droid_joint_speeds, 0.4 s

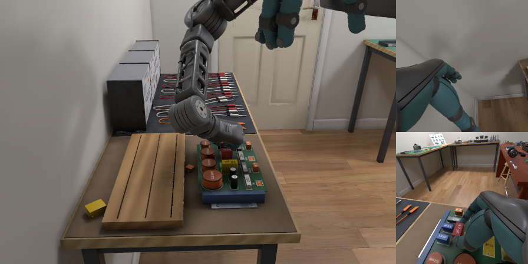R joints 46 31 -89 84 88 -103 -86, 281 -203 63, -24 -55 -80, -91 41 -1, 15, tips 15 26 124, 16 67 125, 6 45 63, -10 43 55. L joints 49 60 -30 135 59 -100 53, 449 243 459, 0 0 -100, -100 0 0, 96, tips 15 12 123, 21 -106 124, 4 -106 125, -13 -107 122. Torso joints 482. Base. Camera 702 497 514, -38 -81 -45, -90 43 -1

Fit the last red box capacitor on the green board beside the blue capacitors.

[-0.01, -0.02, 0.00, -0.03, -0.01, 0.01, -0.02, 1.00, 0.000, 0.000, 0.000, 0.000, 0.000, 0.000, 0.000, 0.000, 0.000, 0.000, 0.000, 0.000, 0.00, 0.00, 0.00, 0.00, 0.00, 0.00, 0.00, 0.00, 0.000, 0.000, 0.000, 0.000, 0.000, 0.000, 0.000, 0.000, 0.000, 0.000, 0.000, 0.000, 0.000, 0.000, 0.000, 0.000]
